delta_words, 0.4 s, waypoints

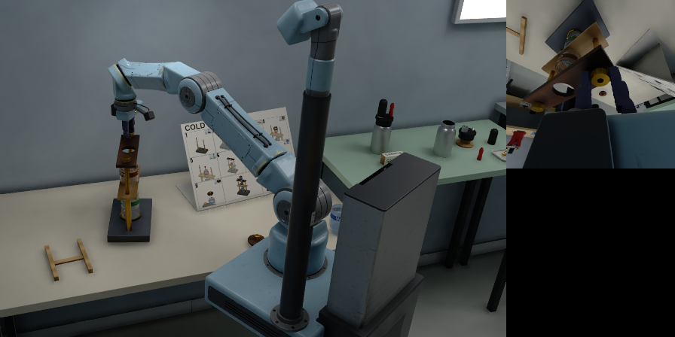R -341 864 1737, 1 100 0, 30 -1 95, 25. Base. Camera 1159, 3 49 87, 100 -6 0

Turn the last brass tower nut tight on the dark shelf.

R left 8 up 1 away 5 tipaway 1 cw 52 close 25 B500500500
